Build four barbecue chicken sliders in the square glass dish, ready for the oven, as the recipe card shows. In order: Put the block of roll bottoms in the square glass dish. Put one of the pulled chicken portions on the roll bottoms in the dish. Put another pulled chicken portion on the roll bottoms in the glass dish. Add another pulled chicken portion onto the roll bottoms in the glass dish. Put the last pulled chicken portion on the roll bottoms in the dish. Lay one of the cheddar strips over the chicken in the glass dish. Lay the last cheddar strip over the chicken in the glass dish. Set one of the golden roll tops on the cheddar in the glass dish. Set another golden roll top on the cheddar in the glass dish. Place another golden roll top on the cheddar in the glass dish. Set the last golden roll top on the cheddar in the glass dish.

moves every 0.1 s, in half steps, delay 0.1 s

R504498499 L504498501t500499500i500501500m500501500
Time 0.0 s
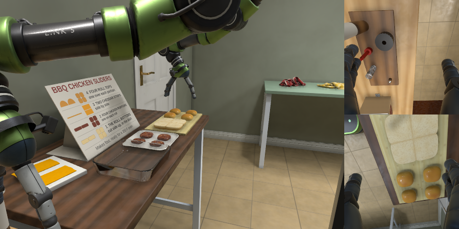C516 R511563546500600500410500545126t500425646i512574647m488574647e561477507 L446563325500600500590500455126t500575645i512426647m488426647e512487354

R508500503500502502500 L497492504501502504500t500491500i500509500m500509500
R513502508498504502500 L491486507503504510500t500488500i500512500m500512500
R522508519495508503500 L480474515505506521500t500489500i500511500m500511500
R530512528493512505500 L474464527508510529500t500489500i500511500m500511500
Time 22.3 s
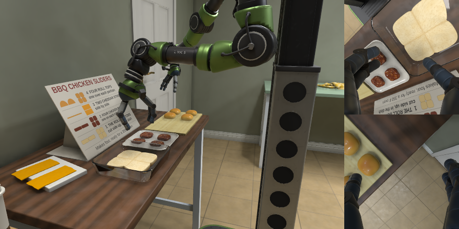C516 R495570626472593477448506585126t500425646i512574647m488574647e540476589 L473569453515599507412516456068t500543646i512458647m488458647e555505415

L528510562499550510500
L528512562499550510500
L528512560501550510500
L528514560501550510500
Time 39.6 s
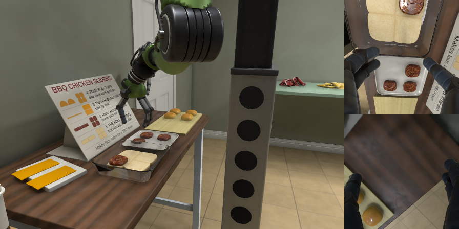C516 R457570606472593477448506585126t500425646i512574647m488574647e501475569 L469569460499600500406500535069t500543646i512457647m488458647e507501371

L572510623500498500500
L570516621
L568522619
L563524612
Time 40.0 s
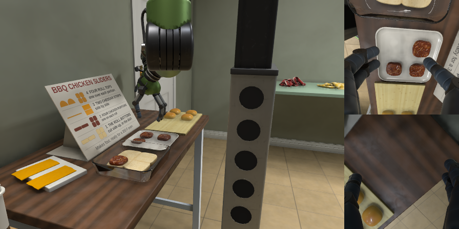C516 R457570606472593477448506585126t500425646i512574647m488574647e501476569 L480571480499600500406499534070t500544646i512457647m488458647e499506388

L559524601
L548522579
L534516557
L522510531
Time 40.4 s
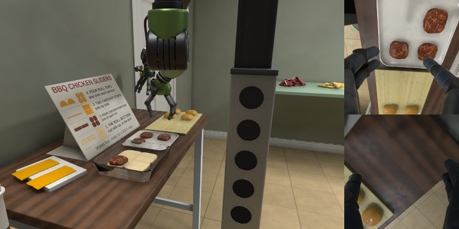C516 R457570606472593477448506585126t500425646i512574647m488574647e501476569 L490575497499600500406499534070t500544646i512457647m488458647e499507406

L510504514
hold
hold
hold
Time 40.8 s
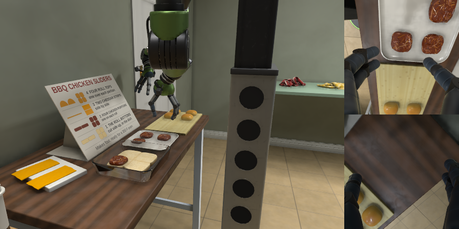C516 R457570606472593477448506585126t500425646i512574647m488574647e501476569 L492576502499600500406499534070t500544646i512457647m488458647e500507411

hold
hold
L500516498500500498500
L500538498501502496500
L500568498499504494500
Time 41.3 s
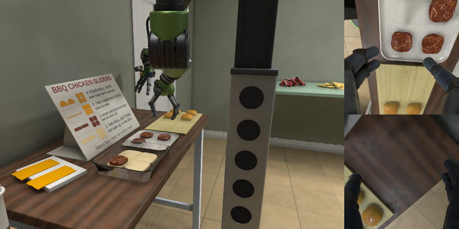C516 R457570606472593477448506585126t500425646i512574647m488574647e501476569 L492577502500600500406500534070t500544646i512457647m488458647e500507411

L500590498499506494500
L500598498
L500592498500504498500
L501574496
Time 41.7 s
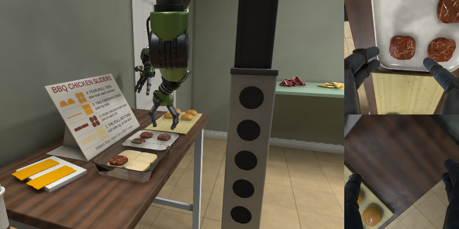C516 R457570606472593477448506585126t500425646i512574647m488574647e501476569 L492589502503600499407503536070t500544646i512457647m488458647e500507414

L503554496
L503532496
hold
hold
